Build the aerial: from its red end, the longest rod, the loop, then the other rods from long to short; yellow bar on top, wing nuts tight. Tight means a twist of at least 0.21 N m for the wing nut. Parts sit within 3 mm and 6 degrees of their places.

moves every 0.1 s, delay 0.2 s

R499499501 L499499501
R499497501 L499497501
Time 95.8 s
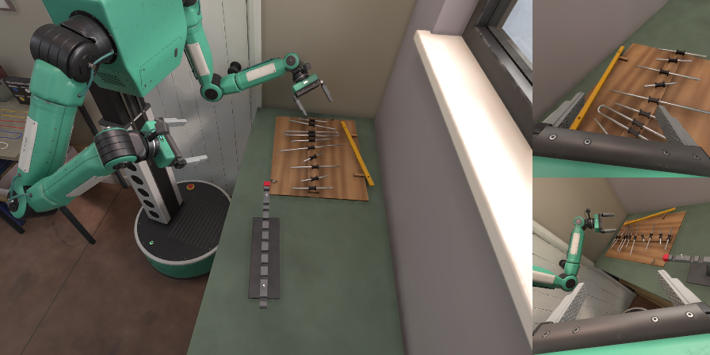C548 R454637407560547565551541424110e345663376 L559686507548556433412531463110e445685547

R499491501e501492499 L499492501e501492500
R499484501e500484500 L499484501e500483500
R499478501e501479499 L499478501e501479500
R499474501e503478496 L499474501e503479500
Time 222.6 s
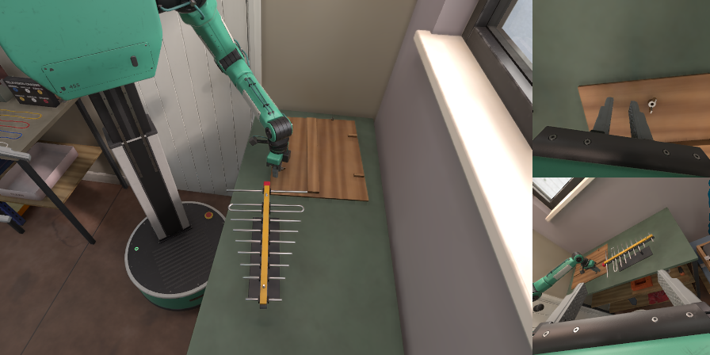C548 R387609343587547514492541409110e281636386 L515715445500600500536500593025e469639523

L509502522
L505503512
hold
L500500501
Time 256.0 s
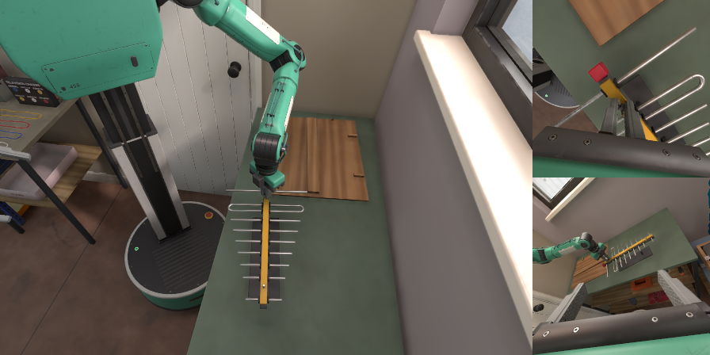C548 R387609343587547514492541409110e281636387 L504695402499600501559501419011e522624492

L500499501500552500500
L501499501500548500500
L501499501500530500500
L501499501500511500500
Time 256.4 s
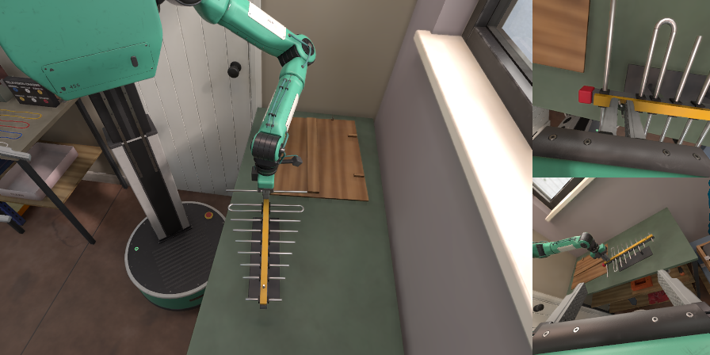C548 R387609343587547514492541409110e281636387 L504695402500600501485501401011e529617488

hold
hold
L501499501500512499500
L501499501499522499500
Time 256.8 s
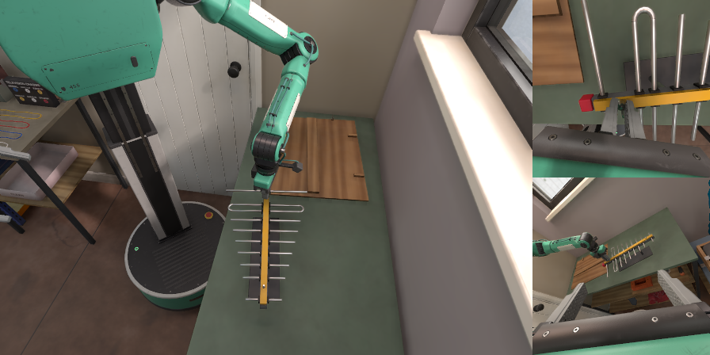C548 R387609343587547514492541409110e281636387 L504695402499600501468501405011e531615487

L501499501500516500500
L501499501500506500500
hold
L500499501
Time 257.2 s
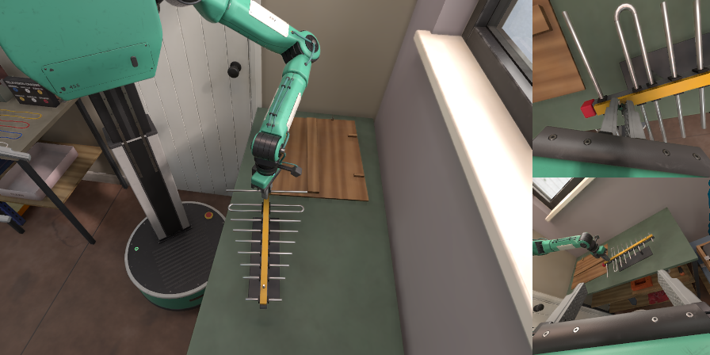C548 R387609343587547514492541409110e281636387 L504695402499600501450501414012e532614487

L500499501500501499513
hold
hold
hold
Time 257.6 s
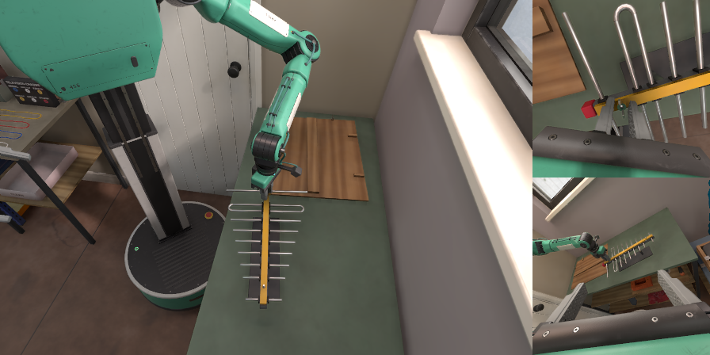C548 R387609343587547514492541409110e281636387 L505695402500600501449501414025e532613487

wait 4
L499499500
L498499500
hold
hold
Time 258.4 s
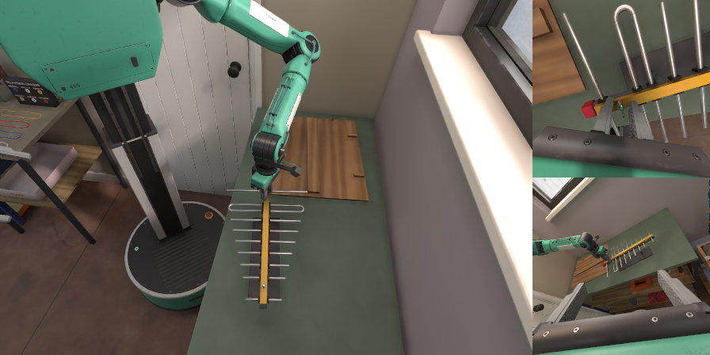C548 R387609343587547514492541409110e281636387 L505695402500600501449501414025e532614487

hold
L500494501
L500487502
L502479505500496500500
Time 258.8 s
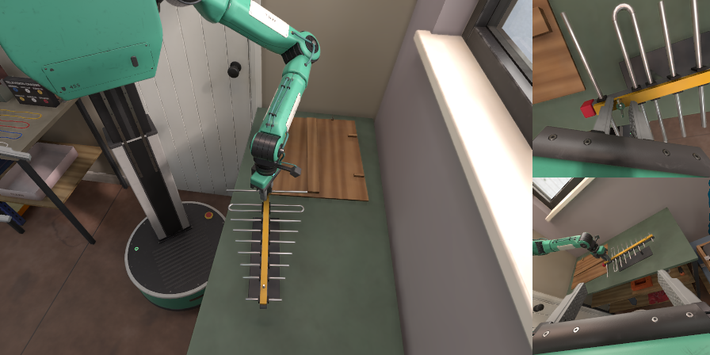C548 R387609343587547514492541409110e281636387 L504695402500600501449501414025e532614486

L504476510500490500500
L508484516500478500500
L511494520500467501500
L512499521500462501500e496492522
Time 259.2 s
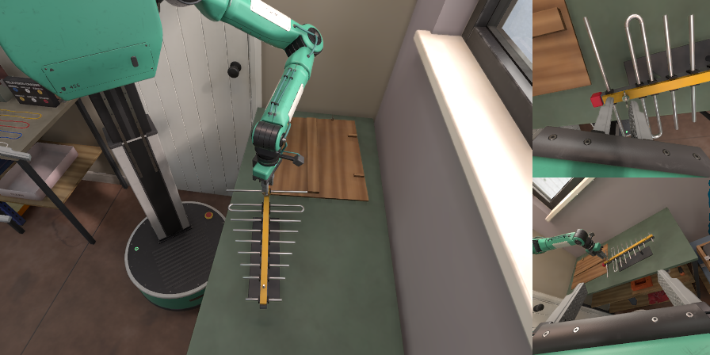C548 R387609343587547514492541409110e281636387 L506686405500600501459501409025e534609489

L511501521500461500500
L510502520500461499500
L510502518500461500500
L510501518500461500500
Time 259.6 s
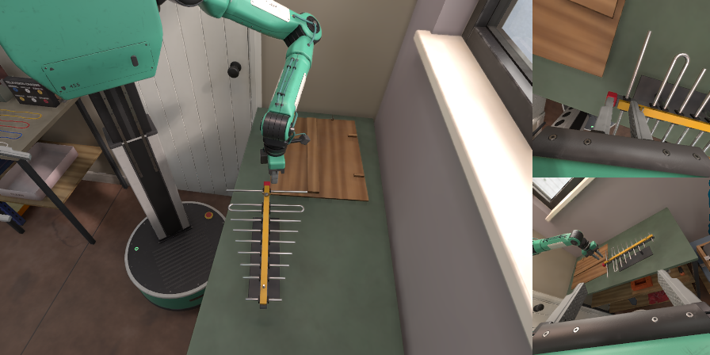C548 R387609343587547514492541409110e281635387 L511686414499600501515501401025e533605499

L509501518500461500500
L509501517500461500500
L508501516500461500500
L508501516500461500500
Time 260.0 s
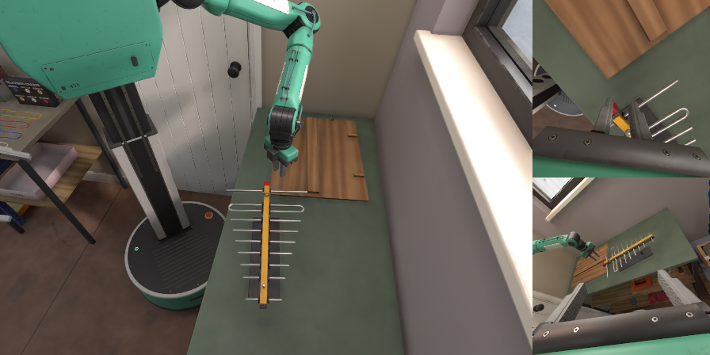C548 R387609343587547514492541409110e281635387 L515687420499600500563500422025e533600506

L508501516500461500500
L509501517501461500500
L509501516500462500500
L508501516500462500500
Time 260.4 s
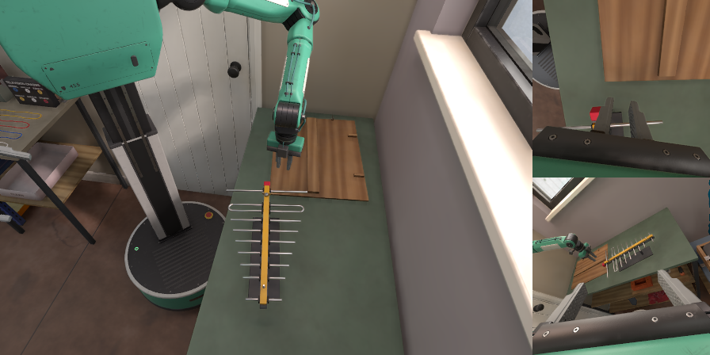C548 R387609343587547514492541409110e281635387 L520688428499600500598500478025e532595512

L508501517500461500500
L508501517500461500500
L508501518500461500500
L509501518500461500500
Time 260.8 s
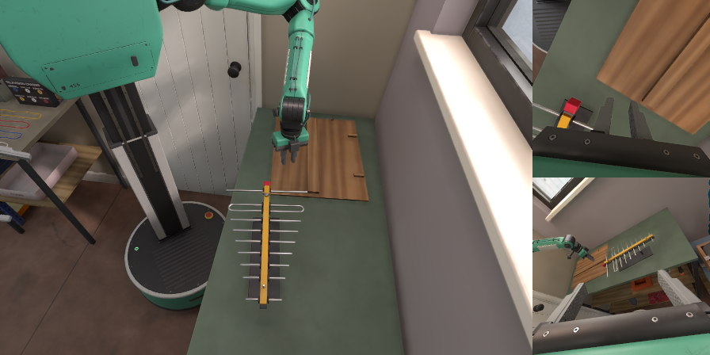C548 R387609343587547514492541409110e281635387 L524688435500600500593500537025e532590516

L510501518500461500500
L510502519500462500500
L511502520500461500500
L511502522500461500500
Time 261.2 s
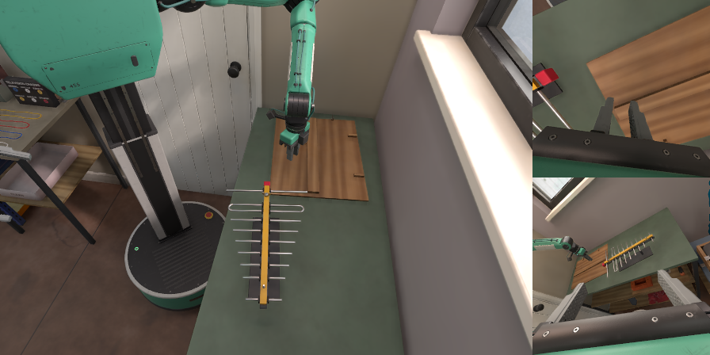C548 R387609343587547514492541409110e281635387 L529689443500600500556500583025e532583519

L513503526500462501500
L518505534500469500500
L522507540500475500500e525447466
L524508544500476500500e522455461
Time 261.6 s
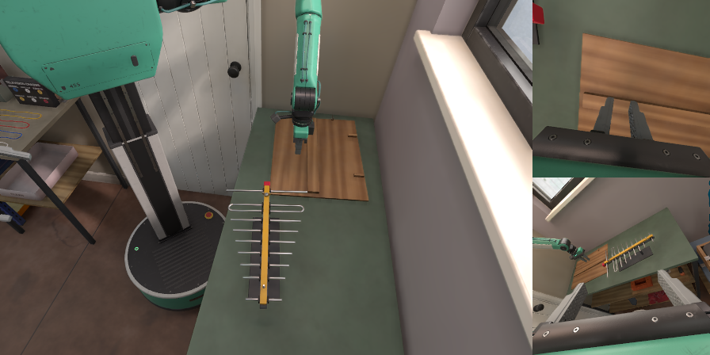C548 R387609343587547514492541409110e281635387 L535691453500600499502501600025e535572519

L526507545500475500500e513471472
L526508546500473500500e505484488
L525509548500471500500e500497499
L525509548500469500500e496502508
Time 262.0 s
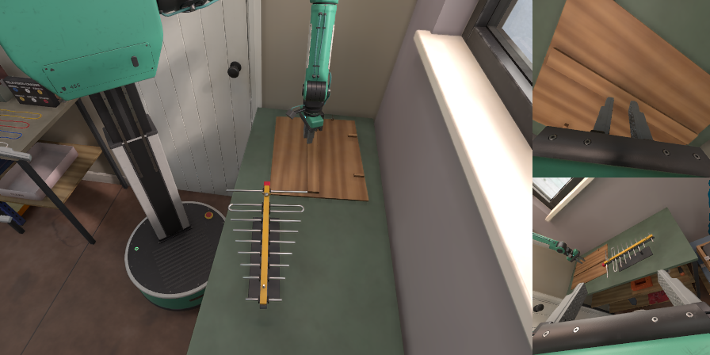C548 R387609342587547514492541409110e281635386 L547695472500600500465500594025e543553505

L526509546500469500500
L526510546501468500500
L526509546501468500500
L525509546500469500500
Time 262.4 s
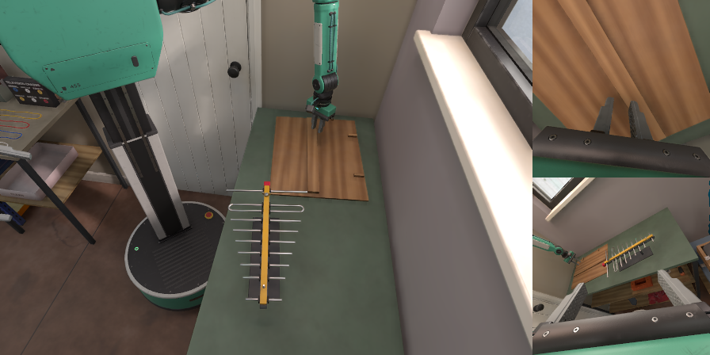C548 R387609343587547514492541409110e281636386 L559699493500600499427500568025e542554507

L525509547500470499500
L525509547500472499500
L525510546500474500500
L523512542500478500500
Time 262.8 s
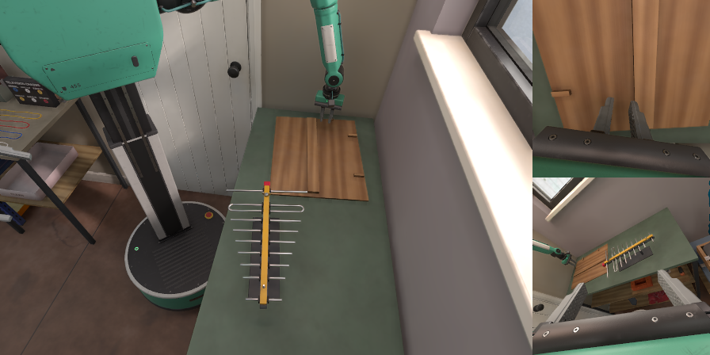C548 R387609343587547514492541409110e281636386 L571704513500600500404500528025e539561514

L521515538501483499500e484538516
L518517533501491499500
L514518528
L510514518
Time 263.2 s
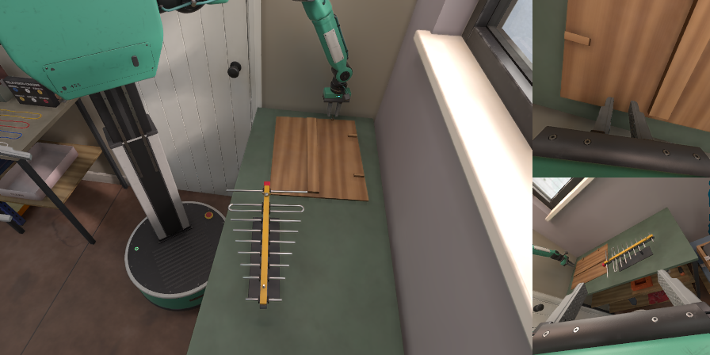C548 R387609343587547514492541409110e281636386 L582710531500600500400500498025e534575520

L505509511
L502504505
hold
hold
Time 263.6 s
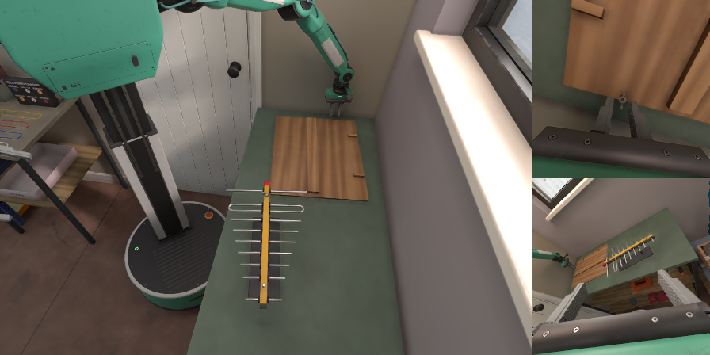C548 R387609343587547514492541409110e281635387 L586716538500600500400500498025e528590522

hold
hold
L498502501500499500500
L497507501
L497510501500499500500
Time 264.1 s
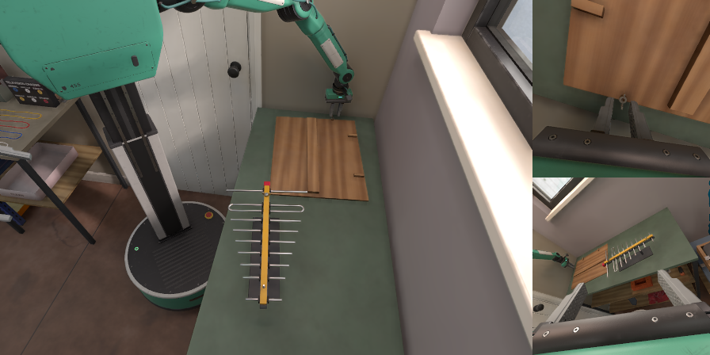C548 R387609343587547514492541409110e281635386 L586717538500600500400500498025e528591522

L498511500
L498510500
L499508500
L499504500
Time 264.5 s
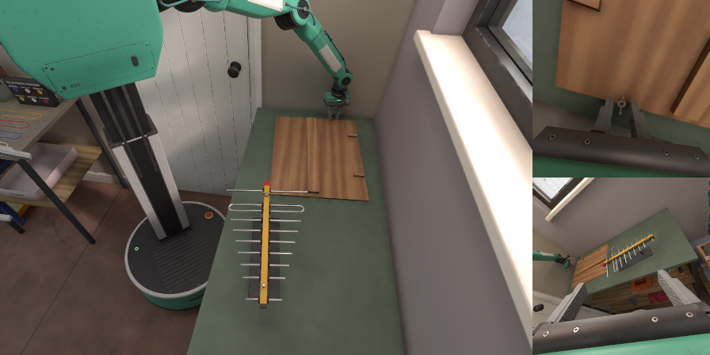C548 R387609343587547514492541409110e281635386 L585722538500600500400500496025e526597521

hold
hold
L498499500500500500476
hold
hold
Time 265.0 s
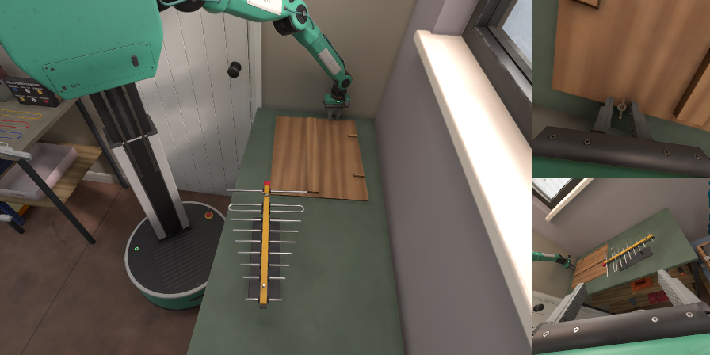C548 R387609343587547514492541409110e281635386 L585723538500600500400500496025e525600519

L499499500
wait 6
L498499500
hold
hold
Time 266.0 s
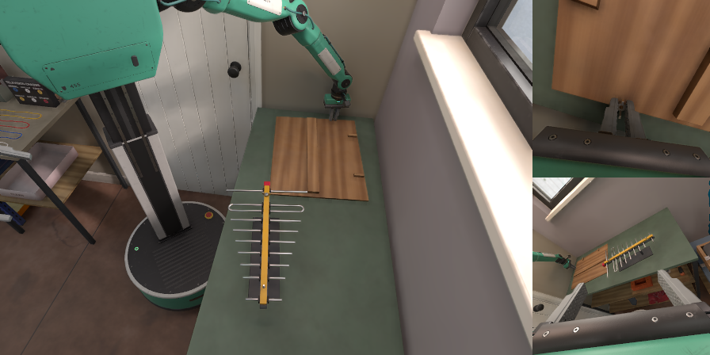C548 R387609343587547514492541409110e281635386 L585723538500600500400500496012e525600519

hold
L499493500
L499486500
L498474497
